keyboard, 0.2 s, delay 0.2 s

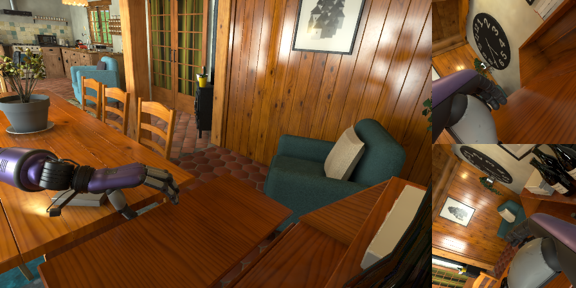R -337 26 167, -24 -1 97, 93 28 23, 168, tips 26 -19 216, 37 182 218, 7 183 219, -22 184 213, -49 181 180. L -172 559 701, 62 78 10, -76 62 -17, 125, tips 17 -1 216, 37 -152 219, 7 -152 219, -21 -153 213, -48 -157 191. Camera 1329, 2 39 92, 100 -6 0

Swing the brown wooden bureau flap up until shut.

L> d6 r43 s5 k1 q1 x17 thumb 4 -4 0
